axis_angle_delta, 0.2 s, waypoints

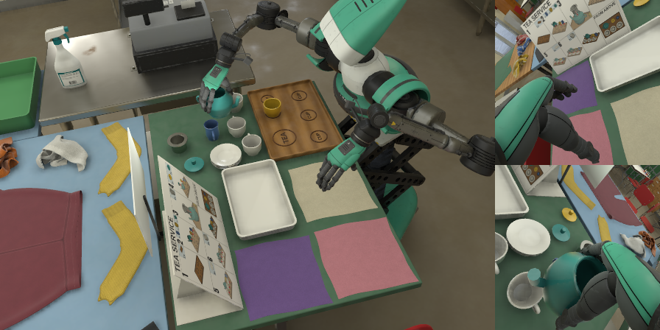R 545 -229 150, -1 0 -100, 94 35 -1, 96, tips 14 -14 122, 21 108 123, 4 107 125, -12 105 122, -28 100 105. L 400 331 213, 0 1 -100, -100 0 0, 96, tips 15 12 123, 21 -106 124, 4 -106 125, -13 -107 122, -28 -104 102. Base. Camera 968 1095 1282, -24 -64 -73, -90 43 -7

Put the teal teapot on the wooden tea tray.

right position: -2.3 2.0 0.3; rotation: 0.02 0.08 -1.00 6.5; gripper: 9.2; thumb: -0.2 2.9 0.4; index: -0.1 -1.9 0.5; middle: 0.1 -1.4 0.1; ring: 0.1 -0.7 0.2; little: 0.0 0.0 0.0
left position: 0.0 0.0 0.0
base: 0.0 0.0 0.0
